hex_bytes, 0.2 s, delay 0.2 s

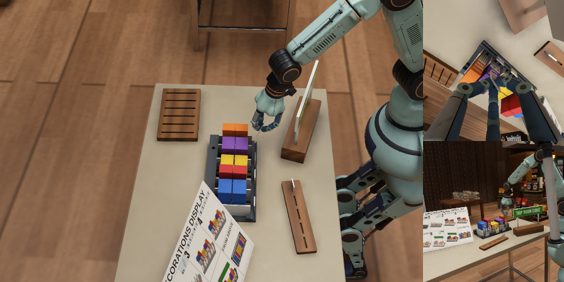R 128 1215 1121, -22 98 1, 13 3 -99, 2, tips 0 -8 147, 10 7 147, -7 4 147. Base. Camera 1389, -2 75 66, 100 2 0

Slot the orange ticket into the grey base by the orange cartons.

88D7FBA067FE7EF727FFF800800800800800800800800800800800800
